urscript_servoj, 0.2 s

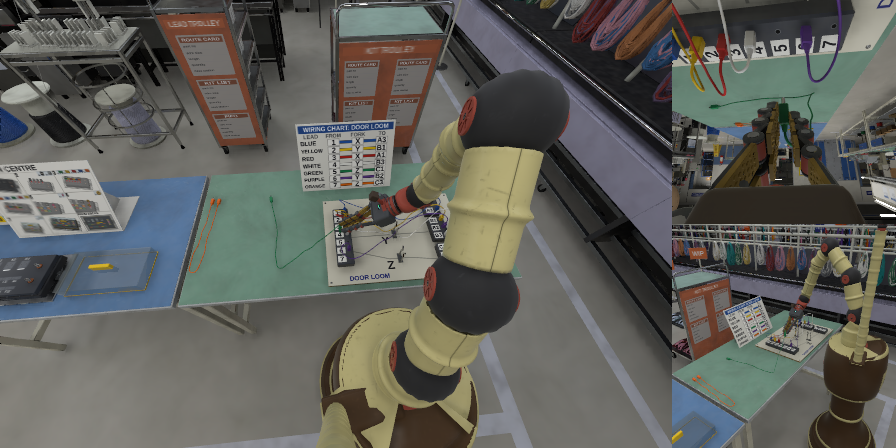R joints 23 20 17 121 64 57 25, 482 39 165, 16 75 -64, -98 20 -1, 12. Torso joints 279. Base. Head -13 57. Camera 45 175 897, 53 -12 -84, -22 -98 0
servoj([0.3977, 0.3576, 0.2916, 2.1142, 1.1194, 1.0016, 0.4292])
rq_move(233)
set_torso([0.279])
set_base([0.000, 0.000, 0.0000])
set_head([-0.2190, 0.9986])

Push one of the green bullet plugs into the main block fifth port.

servoj([0.5097, 0.4756, 0.3249, 2.0844, 1.1897, 1.0632, 0.2754])
rq_move(255)
set_torso([0.277])
set_base([0.000, 0.000, -0.0001])
